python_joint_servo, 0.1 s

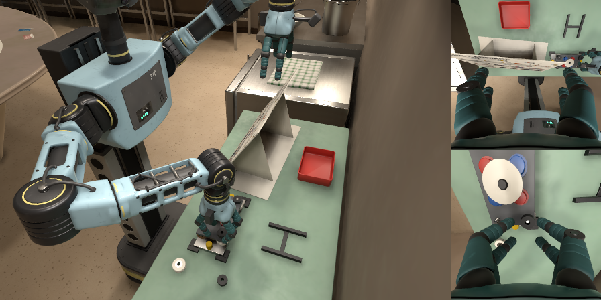R joints 101 58 -106 112 91 -84 55, 444 -247 82, -1 -5 -100, 100 -4 0, 33, tips 19 -24 131, 19 24 131, -19 24 131, -19 -24 131. L joints 126 14 -91 57 -63 115 -41, 491 88 402, 0 0 -100, 0 -100 0, 112, tips 19 66 131, 19 -66 131, -19 -66 131, -19 66 131. Torso joints 655. Base. Camera 637 -611 729, -30 68 -67, 93 37 -5
right.servo_j([1.764, 1.019, -1.856, 1.949, 1.590, -1.467, 0.956])
right.gripper.move(0.033)
right.move_thumb(0.019, -0.024, 0.131)
right.move_index(0.019, 0.024, 0.131)
right.move_middle(-0.019, 0.024, 0.131)
right.move_ring(-0.019, -0.024, 0.131)
left.servo_j([2.204, 0.244, -1.589, 0.994, -1.102, 2.005, -0.722])
left.gripper.move(0.112)
left.move_thumb(0.019, 0.066, 0.131)
left.move_index(0.019, -0.066, 0.131)
left.move_middle(-0.019, -0.066, 0.131)
left.move_ring(-0.019, 0.066, 0.131)
torso.move(0.655)
base.move(0.000, 0.000, 0.000)

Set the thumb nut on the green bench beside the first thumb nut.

right.servo_j([1.768, 1.000, -1.881, 1.932, 1.592, -1.496, 1.347])
right.move_thumb(0.019, -0.025, 0.131)
right.move_middle(-0.019, 0.025, 0.131)
